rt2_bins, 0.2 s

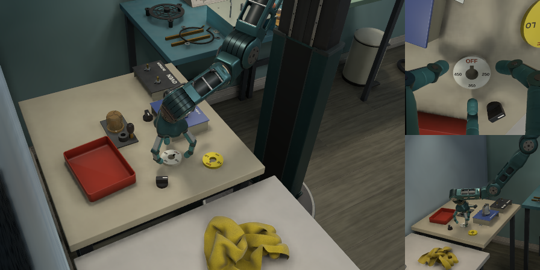R 515 -24 35, 0 0 -100, 43 90 0, 77, tips 0 -47 152, 40 23 152, -40 23 152. Base. Camera 1097 646 896, -54 -51 -67, -71 71 4

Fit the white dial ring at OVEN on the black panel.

0 128 128 118 128 128 128 122 128 128 128 128 128 128 128 128 128 128 128 128
